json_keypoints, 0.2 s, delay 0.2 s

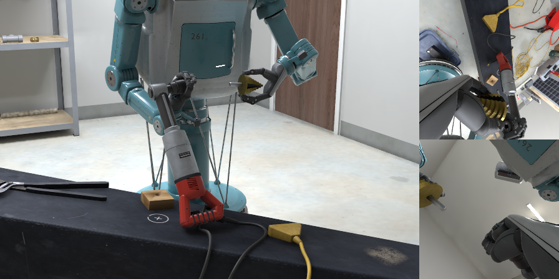R 413 -176 792, 96 -4 28, -28 9 96, 0, tips 15 51 118, 22 53 123, 5 45 120. L 426 -4 778, -13 -99 9, 1 9 100, 53, tips 15 -13 124, 21 -82 125, 5 -81 126. Camera 1962 -900 1101, -86 43 -27, 45 89 0
{"right": {"points": [297.6, -170.4, 758.0, 415.4, -176.5, 782.2, 409.9, -174.7, 801.4], "thumb": [15.5, 50.7, 118.4], "index": [21.6, 53.5, 123.2], "middle": [4.9, 44.8, 119.9]}, "left": {"points": [442.2, 114.2, 766.5, 426.5, -0.8, 814.0, 425.7, -7.6, 741.5], "thumb": [15.4, -13.3, 124.4], "index": [20.9, -81.7, 125.4], "middle": [4.8, -80.7, 125.6]}}

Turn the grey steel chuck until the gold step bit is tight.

{"right": {"points": [324.6, -156.5, 755.6, 439.9, -166.6, 788.8, 433.0, -164.0, 807.4], "thumb": [22.5, 85.7, 91.3], "index": [18.8, 22.0, 102.9], "middle": [4.9, 34.7, 114.9]}, "left": {"points": [442.5, 114.3, 766.9, 426.7, -1.4, 806.7, 426.1, -6.8, 749.5], "thumb": [19.7, -63.3, 105.4], "index": [20.0, -45.7, 115.1], "middle": [4.8, -60.6, 120.1]}}
